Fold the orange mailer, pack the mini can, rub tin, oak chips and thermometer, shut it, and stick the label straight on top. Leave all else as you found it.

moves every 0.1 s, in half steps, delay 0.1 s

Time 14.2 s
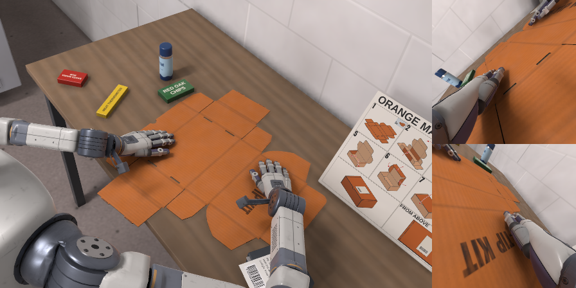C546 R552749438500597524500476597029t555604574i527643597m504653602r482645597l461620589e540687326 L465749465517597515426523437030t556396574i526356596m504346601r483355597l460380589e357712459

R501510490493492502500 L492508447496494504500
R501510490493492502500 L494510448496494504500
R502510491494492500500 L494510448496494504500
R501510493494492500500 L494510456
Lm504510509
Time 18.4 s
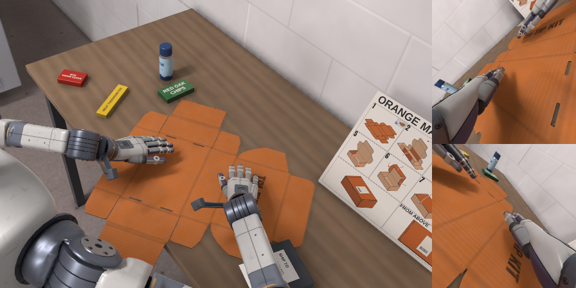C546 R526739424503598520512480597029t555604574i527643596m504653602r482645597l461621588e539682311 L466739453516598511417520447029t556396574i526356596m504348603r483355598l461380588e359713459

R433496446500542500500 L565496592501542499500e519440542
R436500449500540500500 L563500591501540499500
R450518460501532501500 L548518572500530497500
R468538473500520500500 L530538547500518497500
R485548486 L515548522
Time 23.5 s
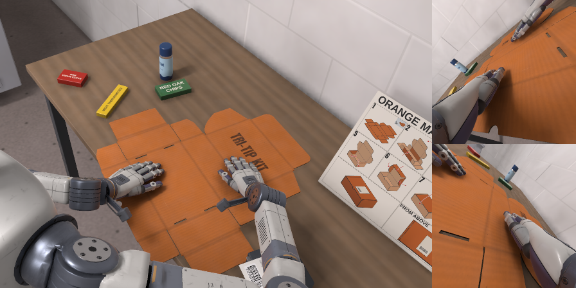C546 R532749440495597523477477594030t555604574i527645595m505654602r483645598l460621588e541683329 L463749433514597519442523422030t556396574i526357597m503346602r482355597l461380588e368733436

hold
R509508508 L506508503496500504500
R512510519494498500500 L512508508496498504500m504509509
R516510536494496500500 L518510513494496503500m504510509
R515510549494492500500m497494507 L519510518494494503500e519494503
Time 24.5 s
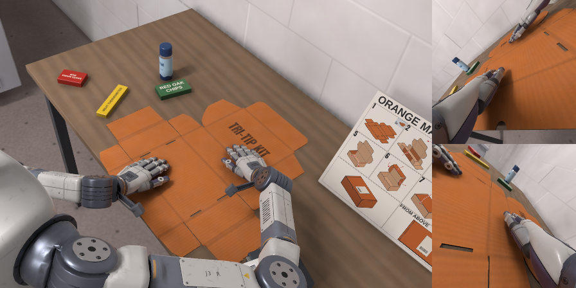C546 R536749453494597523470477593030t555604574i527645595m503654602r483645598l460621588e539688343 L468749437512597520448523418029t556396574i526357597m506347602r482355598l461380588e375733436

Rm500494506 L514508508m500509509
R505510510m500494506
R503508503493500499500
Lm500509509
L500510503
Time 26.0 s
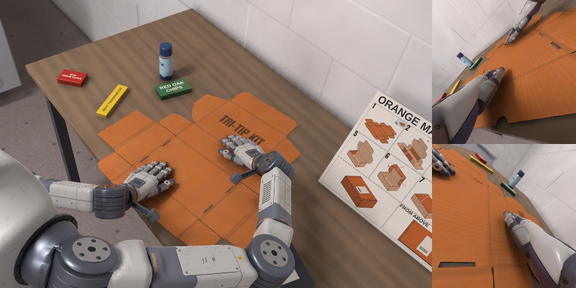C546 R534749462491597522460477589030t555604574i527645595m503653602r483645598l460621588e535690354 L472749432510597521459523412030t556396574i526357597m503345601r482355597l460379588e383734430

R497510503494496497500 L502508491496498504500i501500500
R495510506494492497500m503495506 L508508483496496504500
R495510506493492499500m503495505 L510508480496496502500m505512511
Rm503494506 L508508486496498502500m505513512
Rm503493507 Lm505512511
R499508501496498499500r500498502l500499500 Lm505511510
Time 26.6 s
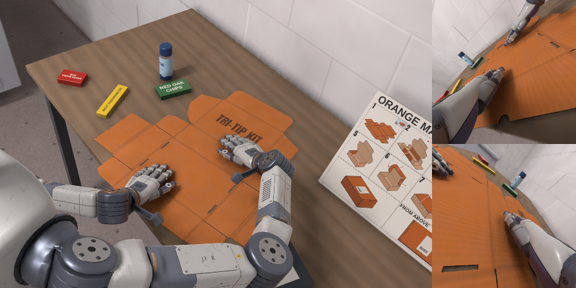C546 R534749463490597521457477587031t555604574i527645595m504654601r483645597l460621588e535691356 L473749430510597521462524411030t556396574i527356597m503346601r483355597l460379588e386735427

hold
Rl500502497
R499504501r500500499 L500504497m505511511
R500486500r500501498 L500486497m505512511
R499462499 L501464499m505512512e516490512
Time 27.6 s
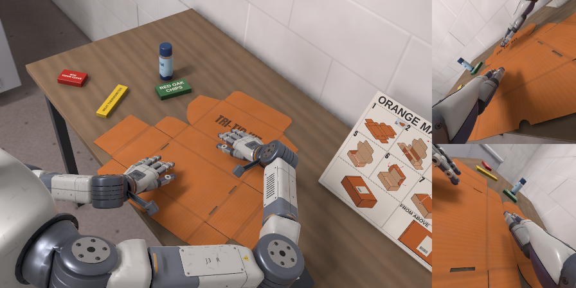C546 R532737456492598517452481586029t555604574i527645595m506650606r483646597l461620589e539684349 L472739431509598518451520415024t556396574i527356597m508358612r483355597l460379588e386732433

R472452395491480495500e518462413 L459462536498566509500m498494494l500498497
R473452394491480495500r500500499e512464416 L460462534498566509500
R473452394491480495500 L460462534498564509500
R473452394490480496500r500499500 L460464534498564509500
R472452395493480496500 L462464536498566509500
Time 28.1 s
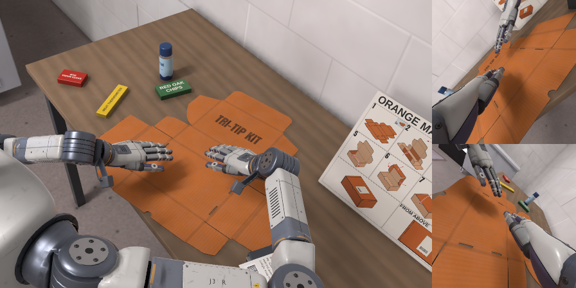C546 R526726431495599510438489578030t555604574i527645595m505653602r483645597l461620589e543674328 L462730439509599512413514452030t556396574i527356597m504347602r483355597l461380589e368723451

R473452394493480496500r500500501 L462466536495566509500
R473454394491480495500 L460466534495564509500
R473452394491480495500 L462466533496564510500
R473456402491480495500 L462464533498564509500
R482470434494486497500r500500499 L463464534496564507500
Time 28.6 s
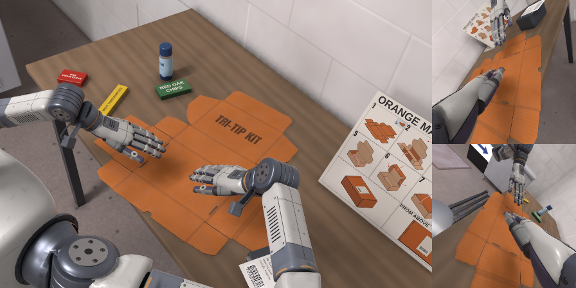C546 R519715405499600503426498567030t555604574i527645595m505653602r483645598l461620589e541667309 L452721447506600505400506505030t556396574i527356597m504347602r483355597l461380589e352707463

L462464536495566509500
Rr500500499 L462464536496566510500
L466468531498562509500
L477478519497542506500
hold
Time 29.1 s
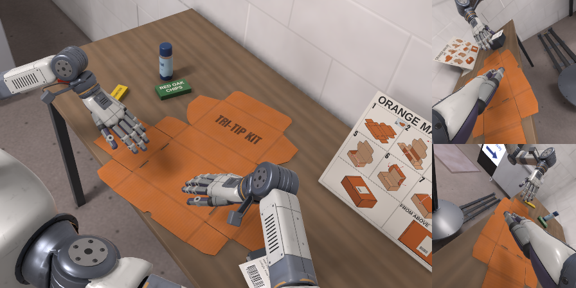C546 R517711397500600500422500562030t555604574i527645595m505653602r483645597l461620588e539665303 L443712455501600501417501556030t556396574i527356597m504347602r483355597l461380589e350696469

hold
hold
R500500500
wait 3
L499502501
hold
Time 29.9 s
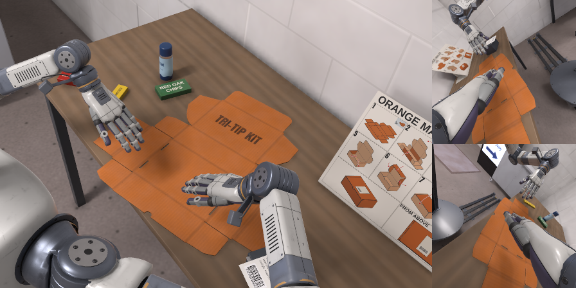C546 R517711396500600500422500562030t555604574i527645595m505653602r483645597l461620588e539665303 L442711456500600500422500562030t556396574i527356597m504347602r483355597l461380589e351695469

hold
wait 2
Lt510507504i497505506m500507507r500502502
Lt522532521i493516516m499542523r500520516l500505504
Lt514562538i490526521m500590510r503572519l505540517
Lt481586546i491527519m501597472r506599486l514573499
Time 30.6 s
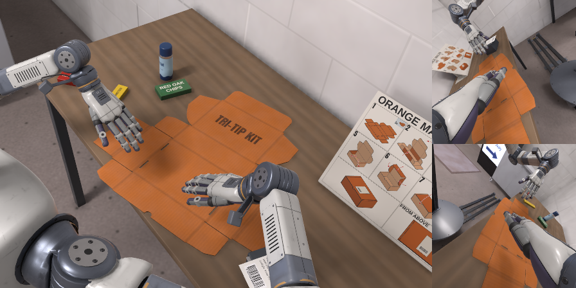C546 R517711396500600500422500562030t555604574i527645595m505653602r483645597l461620588e539665303 L442711456500600500422500562029t566404579i524361603m504358612r483359602l461381590e351695469

Lt443588531i495524513m502567453r507579456l517573467
Li498514507r504536449l507542455
Lt468531500l506511471
Lt491512497m501501494l504499490
Ri499498502 Lt494504498l501499496
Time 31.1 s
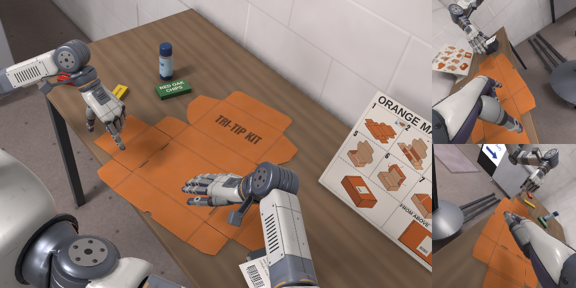C546 R517711396500600500422500562030t555604574i527645595m505653602r483645597l461620588e539665303 L442711456500600500422500562068t521508624i516394624m506457578r490459568l478461563e351695469

Rt511492504i497494507m499493508r500499502 Ll501499497
Rt523467521i493483517m499460523r501479516l500495505 Lm500500499
Rt515437539i491473522m500411511r504427519l505460517 Lt498501500
Rt481413546i491472519m502403473r507400485l515426499
Rt441412532i494476513m502432454r506420456l517427467
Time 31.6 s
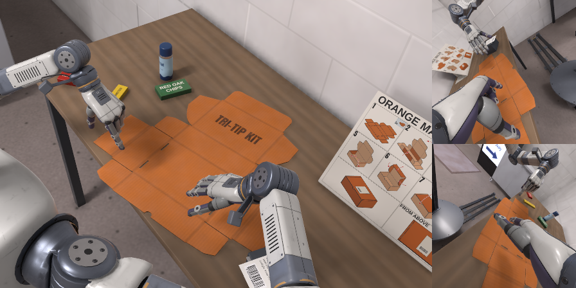C546 R517711396500600500422500562028t576577592i521630611m504611625r484619615l462611597e539665303 L442711456500600500422500562071t515512623i516396624m506457575r490460566l479461559e351695469

Rt444441514r504464454l507457456
Rt464469499l505489470
Rt487489497m500499493r500499493l504500492
R500502500t495505500i500494502m500500495r500501495l502501496 L500502500t500495501i499506501
R500512500t498514500i500488502r500501496 L500512500t500488501i499512501
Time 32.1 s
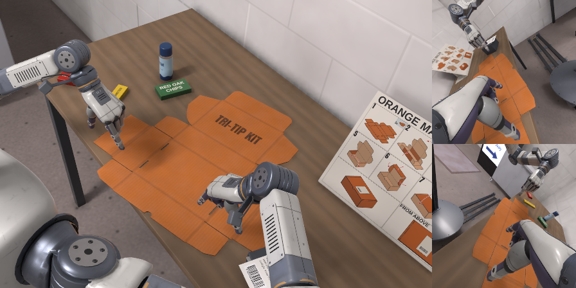C546 R517711396500600500422500562070t517490624i515606624m506543578r490540570l477538562e539665303 L442711456500600500422500562071t515512623i516396624m506457575r490460566l479461559e351695469

R500524500t499514499 L500524500t500487501i499512501
R500532500t500511494i500488497r500500499 L500532500t500488498
R500534500t500510489i500490492 L500534500t500489493i500508491
R500534500t501511484i500488485 L500534500t500487485i500510486
R500532500t501509492i501491492 L500532500t501489485i501511483
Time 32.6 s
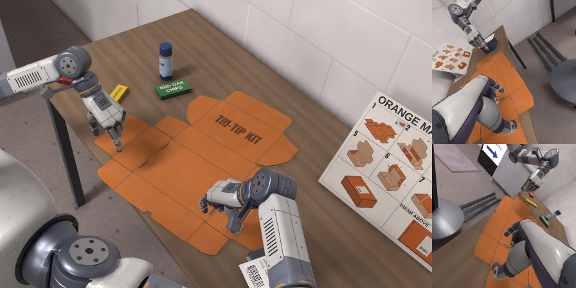C546 R517716396500600500422500562043t515508619i515588623m506543575r490540566l479539559e539666303 L442716456500600500422500562046t515495622i515411625m506457575r490460566l479461559e350698468

R500532500t500509500i501488495m500500498r500500498l500500499 L500532500t501493496i501502498m500500499
R500532500t500501498i501498496m501500500r500500499l500500501 L500534500t500491498i501510496m500500497r500500498l500500498
R500534500t500506497i501494498m500500498r500500498l500500499e502498504 L500534500t499499497i501501496m500500499r499500500l501500500
R500532500t500498495i500503495m500500501r500500501l500500501e502498504 L500534500t500501495m500500501r500500501l500500501
R500532500t500503500i500497499m500500499r500500499l500500499 L500532500r500500501l500500501
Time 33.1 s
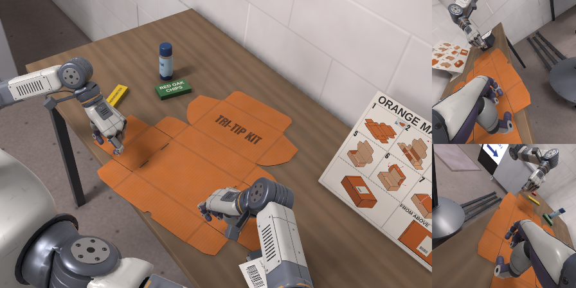C546 R517724396500600500422500562026t516518610i516576611m506543574r490540565l479539559e539667303 L442724456500600500422500562024t516480610i516426610m506457573r490460565l479461558e348701466

R500532500t500496499i500503497m500500501r500500501l500500501 L500532500i500498500
R500534500t500497499 L500532500
R500530500 L500530500
R500522500 L500522500
hold
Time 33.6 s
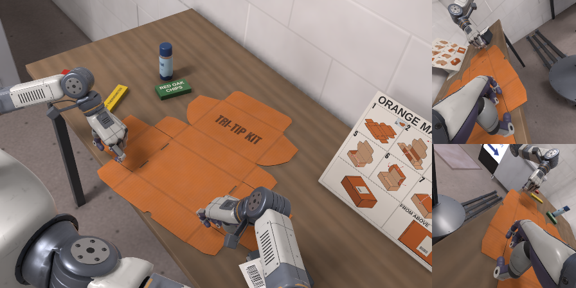C546 R517732396500600500422500562029t516516607i516577608m506543574r490540566l478539560e540668304 L442732456500600500422500562029t516484607i516422608m506457575r490460566l478461560e347704464

hold
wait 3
L500498500
R500498500
L500498500
hold
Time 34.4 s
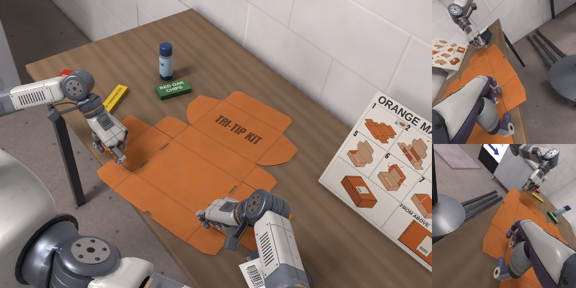C546 R517733396500600500422500562030t516516607i516577608m506543574r490540566l478539560e540668305 L442733456500600500422500562029t516484607i516422608m506457575r490460566l478461560e347704464

hold
Li504505503
hold
Li504510497
Li503511496
Li502511496
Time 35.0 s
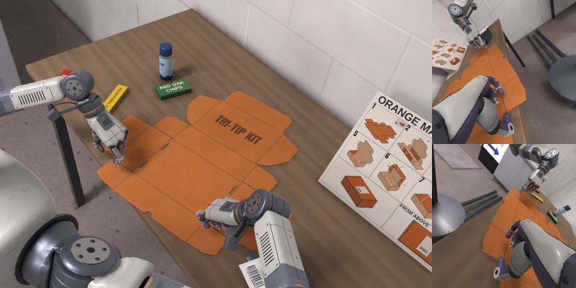C546 R517733396500600500422500562030t516516607i516577608m506543574r490540566l478539560e540668305 L442733456500600500422500562026t516484607i520428610m506457575r490460566l478461560e347704464

Li502510495
Li500509494
Li499509494
Li499508493
Li499508493
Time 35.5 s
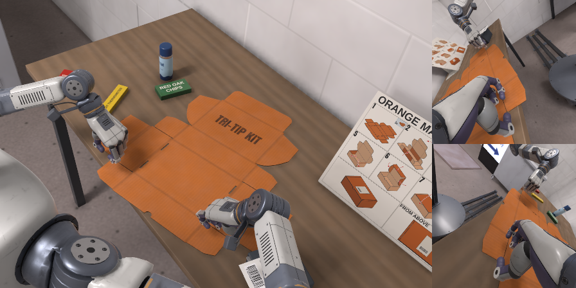C546 R517733396500600500422500562030t516516607i516577608m506543574r490540566l478539560e540668305 L442733456500600500422500562018t516484607i522444601m506457575r490460566l478461560e347704464

Li499507493
Li499506493
Li499506492
Ri504495503 Li500505492
Li500505492
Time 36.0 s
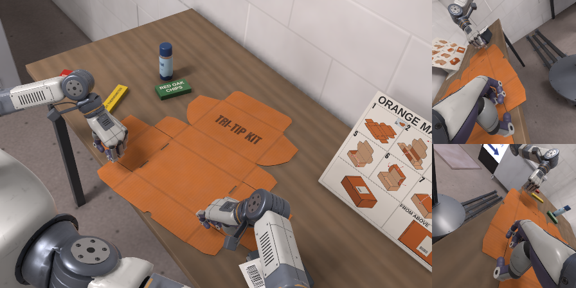C546 R517733396500600500422500562030t516516607i516577608m506543574r490540566l478539560e540668305 L442733456500600500422500562013t516484607i521455589m506457575r490460566l478461560e347704464

Ri504490497 Li500504492
Ri503489496 Li499503492
Ri502489496 Li499503492
Ri502490495 Li499502492
Ri500491494 Li500502492
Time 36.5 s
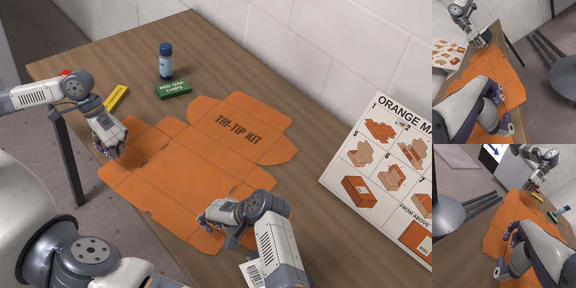C546 R517733396500600500422500562023t516516607i522564606m506543574r490540566l478539560e540668305 L442733456500600500422500562010t516484607i520461577m506457575r490460566l478461560e347704464

Ri499491494 Li500500494
Ri499492493 Li500499495
Ri499492493 Li500498496
Ri499493493 Li501498497
Ri499494493 Li501498497
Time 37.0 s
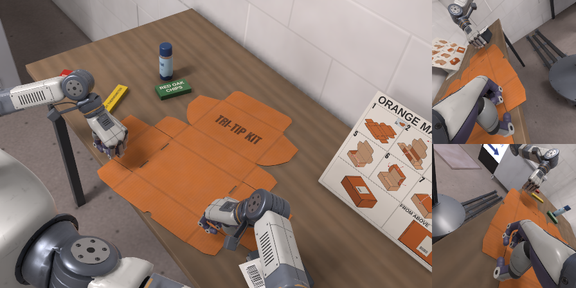C546 R517733396500600500422500562016t516516607i522551596m506543574r490540566l478539560e540668305 L442733456500600500422500562010t516484607i520461567m506457575r490460566l478461560e347704464

Ri499494492 Li501497498
R500502500i499495492 L500502500
R500512500i500495492 L501512499
R503524500500498500500i500496492 L501524496
R503532500i500497492 L501532493500498500500
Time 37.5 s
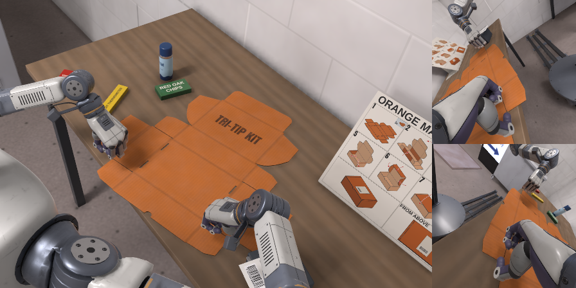C546 R517734396500600500422500562012t516516607i520542584m506543574r490540566l478539560e540669305 L442734456500600500422500562011t516484607i521458564m506457575r490460566l478461560e347704464

R504534498i499497492 L502532491
R504532498500498500500i499498492 L502532491
R504530498i500498492 L502530491500498500500
R503520500i500500494
Ri500501495 L500510497
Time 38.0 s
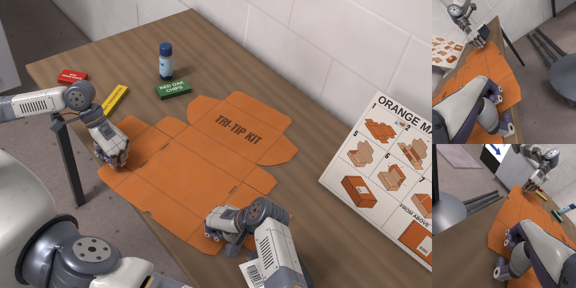C546 R518741396500600500421500561009t516516607i520537572m506543574r490540566l478539560e540671306 L442741454500600500421500561011t516484607i521458564m506457575r490460566l478461560e346707461

Ri500502497 L501510499500500500500
Ri500502497
Ri501503497
R497508503 L504508496
R493506507i501502498 L510506493
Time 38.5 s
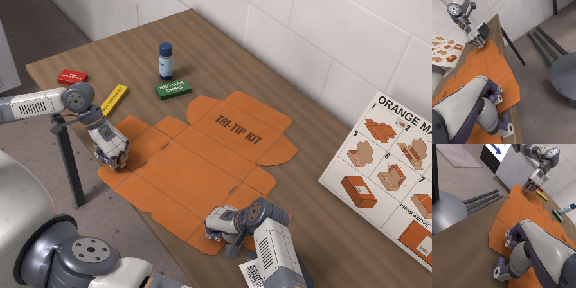C546 R518741396501600500421501561010t516516607i520540565m506543574r490540566l478539560e540671306 L442741454500600501420500561011t515483607i521458564m506457575r490460566l478461560e346707461

R486504512i500501499 L515504489
R484504515 L516504488
R485500513503500506500 L514500491496500496500
R489494509509498514500 L510494493491500489500
R492488506514498521500 L508488494484500482500
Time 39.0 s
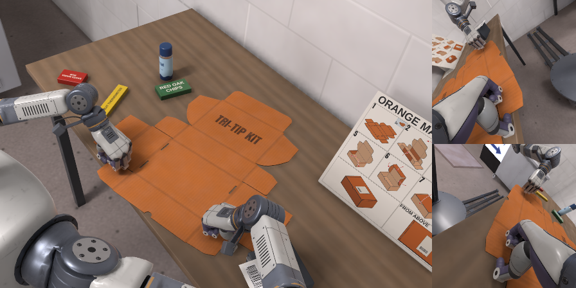C546 R516741398500600500421500561014t517514608i521542563m506543574r490540566l478539560e540672308 L445741452500600500420500561013t516485607i521458564m506457575r490460566l478461560e348708461

R492482503518500525500 L505482494481500477500
R492478503521500527500 L504476496479500473500
R492474503521500527500 L504472493480500471500
R492472506518500525500t499505498 L507472493482502475500
R489472509513500518500 L509474490487502482500
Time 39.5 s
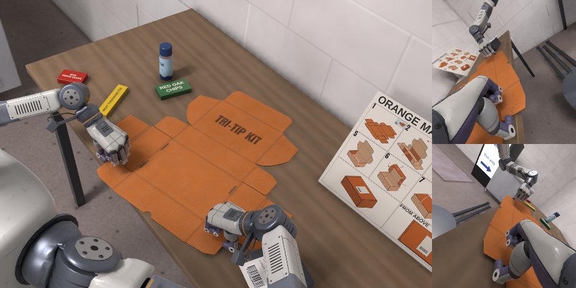C546 R515737398482597514423477559017t517511609i521542563m506543574r490540566l478539560e539671303 L445737452518597487422522559016t517489609i521458564m506457575r490460566l478461560e342710458

R485472511510498512500 L514472488490502488500
R479470514506498508500 L518472484
R475470518 L522470479
R470470521 L527472476
R468472523 L530474476497500497500
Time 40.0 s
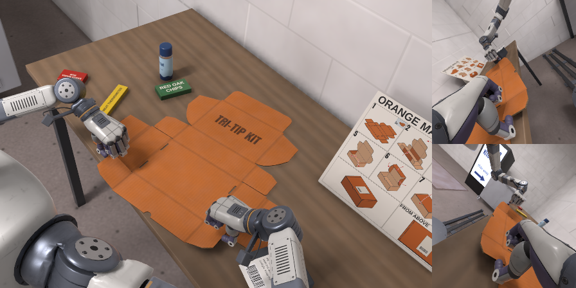C546 R513729400474594520425467558016t517512608i521542563m506543574r490540566l478539560e538670302 L447729450526595481425532557016t517488608i521458564m506457575r490460566l478461560e342710458

R464476527 L534476474
R456486533 L541486467
R449500540 L549500461
R445514545e510518539 L556512459
R447512543e510512542 L556512459
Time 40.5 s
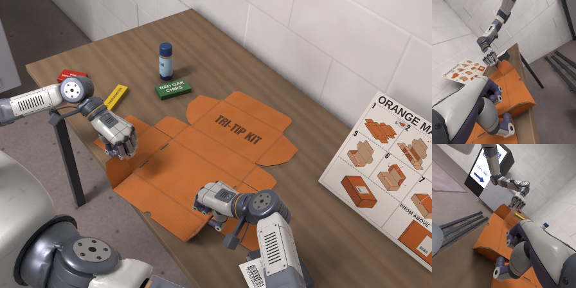C546 R505724406474594520425467557012t516516607i521542563m506543574r490540566l478539560e540672306 L455724444526594480425533557012t516484607i521458564m506457575r490460566l478461560e349711460

R445520539e509516544 L552520458
R449530535 L546532461
R459542530499500499500 L541542470503500503500
R471546522494500492500 L530548479506500508500
R481546515491500486500 L519546485510500512500
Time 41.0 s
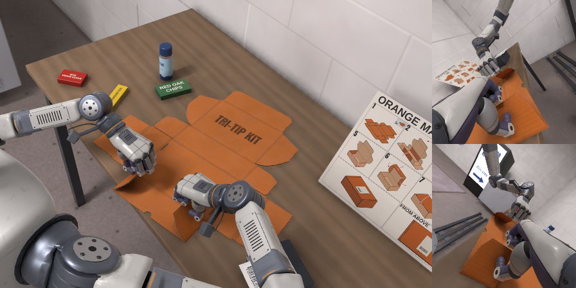C546 R493730415473594520425467557012t516516607i521542563m506543574r490540566l478539560e541676316 L467730435526594480425533557012t516484607i521458564m506457575r490460566l478461560e360715457

R489540509488500484500 L511542491512500516500
R497516503494500492500 L503516497506500508500
R507478495506500508500 L495476506494500492500
R518444487515502519500 L482444513485500481500
R526428478513500518500 L471426520487500482500
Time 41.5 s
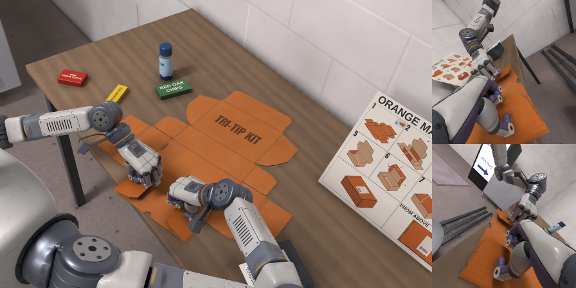C546 R491735417479597515423474558011t516516607i521542563m506543574r490540566l478539560e542678321 L469735433520597484423526559011t516484607i521458564m506457575r490460566l478461560e364716457

R536422473507500510500 L464422527491500489500e463472520
R545420468 L456422536498500496500e464462527
R560434471498500496500 L455434549503500503500
R577456476493500490500 L458454567507500510500
R594478486490500488500 L464476586509500514500
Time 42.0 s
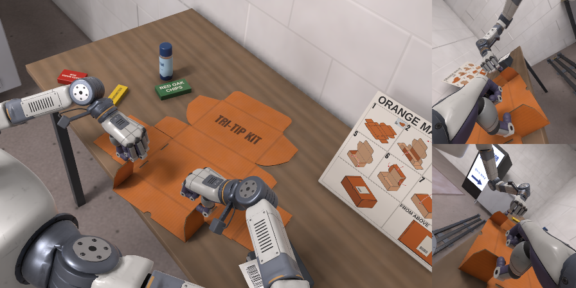C546 R500717411472594521426465557012t516516607i521542563m506543574r490540566l478539560e541671309 L461718440528594479426535557012t516484607i521458564m506457575r490460566l478461560e355710462

R606494497488500486500 L470494600511500518500
R609502502488500484500e507494522 L473502606512500516500
R608504504487500482500e508494529 L473504606512500516500
R606502503487500482500e508494532 L472504605512500516500
R608504501487500485500e509498538 L472502605512500516500
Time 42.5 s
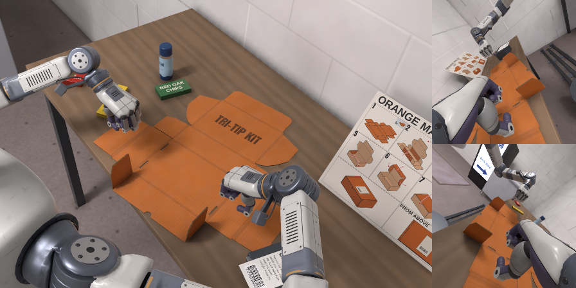C546 R525715409484598513422480560012t516516607i521542563m506543574r490540566l478539560e541669311 L453715464516598488422520559012t516484607i521458564m506457575r490460566l478461560e354700467

R606506503487500485500e507498539 L476504603512500516500
R602510501488500484500 L476508600513500515500
R588522502489498485500 L480522587512500514500
R569542501492500488500 L482542567509500511500
R545566501494500492500 L488566543506500508500
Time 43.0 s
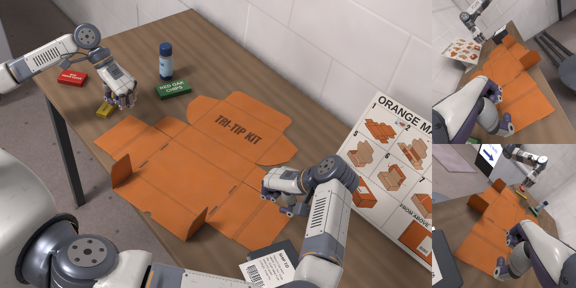C546 R551717409496600503421495561012t516516607i521542563m506543574r490540566l478539560e543669321 L446717489503600497421504561012t516484607i521458564m506457575r490460566l478461560e358692472

R524588500 L494588521
R508580500 L499580507
R501546499 L500548500
L500512500
hold
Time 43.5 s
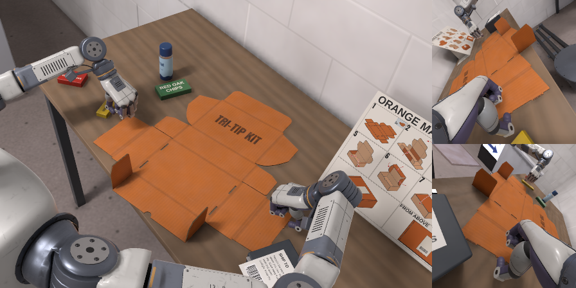C546 R557733409500600500421500561012t516516607i521542563m506543574r490540566l478539560e543674326 L444733495500600500421500561012t516484607i521458564m506457575r490460566l478461560e360697470

hold
R499518501 L500518500
R499538501e500508508 L500536500
R497548503e499510510 L503548497
R496540504 L506540497
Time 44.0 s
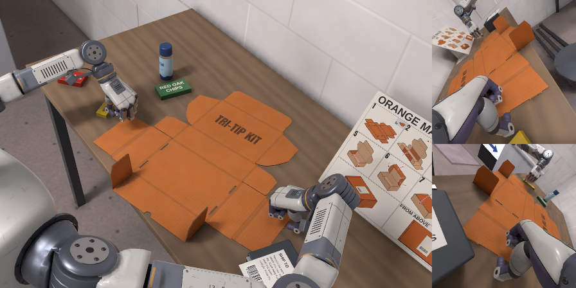C546 R557737409500600500421500561011t516516607i521542563m506543574r490540566l478539560e543675326 L444736495500600500421500561012t516484607i521458564m506457575r490460566l478461560e360698469

R490524507 L510526493
R486510509 L512510490
R484504512 L515504487
R485502513502500504500 L516502488497500497500
R489494509509500511500 L512494492491500489500
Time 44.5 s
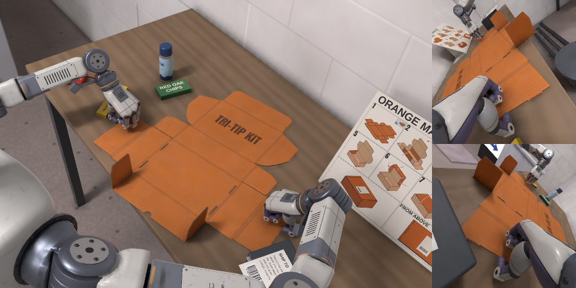C546 R555741410500600500421500561012t516516607i521542563m506543574r490540566l478539560e543677327 L446741493500600500420500561011t516484607i521458564m506457575r490460566l478461560e361700468

R492486506515498519500 L508486494485500481500
R495480506519498526500 L507480495481500474500
R495476506521500527500 L504476496479500473500
R493472505521500527500 L505472494479502473500
R492472506518498525500 L507472493482502475500
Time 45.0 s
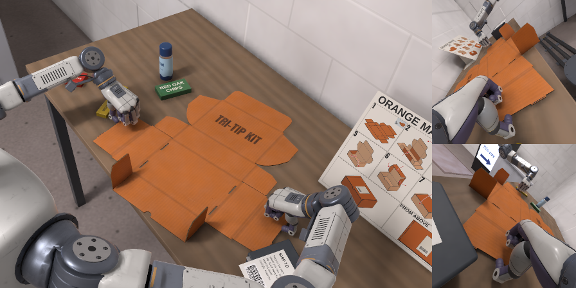C546 R554738411486598511422482560015t517512609i521542563m506543574r490540566l478539560e542679326 L447738492514598489421518559015t517487609i521458564m506457575r490460566l478461560e359702467

R490468507513498518500 L510468493487502482500e497500500
R486468512509498511500 L512468490491500489500
R481464515 L519464485
R475464518503498506500 L525464479
R471466522e501486499 L530464476
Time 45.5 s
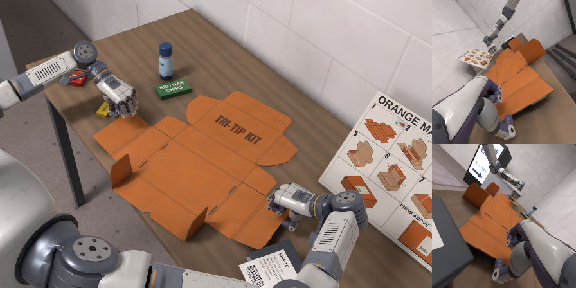C546 R552730412474595520425467558016t517512608i521542563m506543574r490540566l478539560e542679325 L448730492526595480424533557016t517488608i521458564m506457575r490460566l478461560e358702467

R470470524 L530470479
R475482521 L523482483497502497500
hold
hold
hold
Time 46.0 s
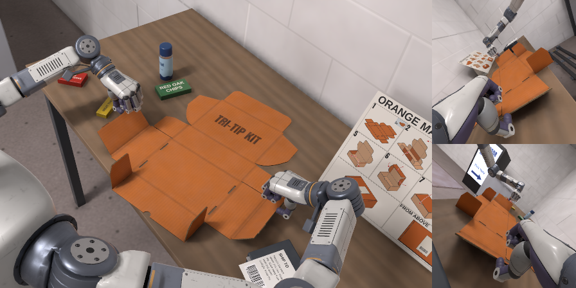C546 R548723415473594521425466557013t517515607i521542563m506543574r490540566l478539560e543676325 L452723488527594480425533557013t516485607i521458564m506457575r490460566l478461560e360701468

hold
R508516494496500496500 L491512510503500506500
R522524482493500490500 L474522522507502510500
R530536476488500486500 L466534531511502515500
R530542476488500484500 L469542525512500516500
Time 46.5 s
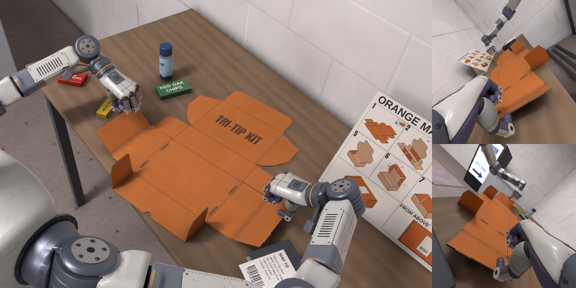C546 R550725414476595518424470558012t516516607i521542563m506543574r490540566l478539560e543676325 L450725490524596482424530558012t516484607i521458564m506457575r490460566l478461560e359700468

R522550482487500482500 L475550518515500519500
R514554488487500482500 L485554511513500518500
R504550498488500486500 L496548504512500514500
R496540504493500490500 L506540497506500508500
R485520511500500500500 L514520488500500500500
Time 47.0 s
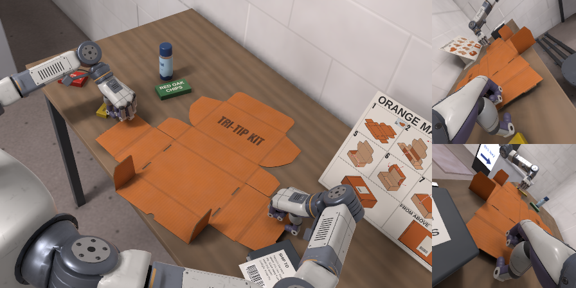C546 R555737409489599508421487560012t516516607i521542563m506543574r490540566l478539560e542678326 L445737495510599492421513560012t516484607i521458564m506457575r490460566l478461560e359700468

R478502515507500507500 L521504484495500493500
R481486515512500514500e500502500 L519486485489500485500
R488478510515500519500 L514476491485500481500
R495468506515500522500 L507468495484500479500
R494462503516500521500 L506462497484500479500
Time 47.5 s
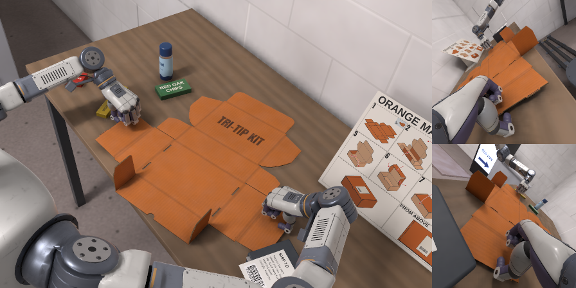C546 R552737413483598513423479560012t516516607i521542563m506543574r490540566l478539560e542679326 L448737492517598487423521560012t516484607i521458564m506457575r490460566l478461560e360703467

R492456506513500518500 L508456494487500482500
R488454508512500516500 L512454490488500484500e499496501
R482454513513500518500 L516452485487500482500
R479454516516500521500 L521454484484500479500
R475456518518500525500 L526456481481500477500
